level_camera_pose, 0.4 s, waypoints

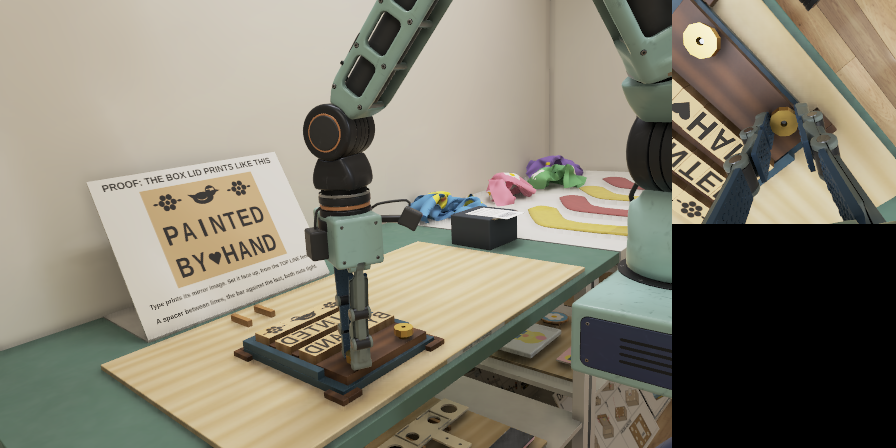R 0 322 676, 0 100 0, 30 1 -95, 25. Base. Camera 379, -2 22 97, 100 8 0
R500580419500600500530501405025 B500500500

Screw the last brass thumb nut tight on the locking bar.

R500581419500600501529501404036
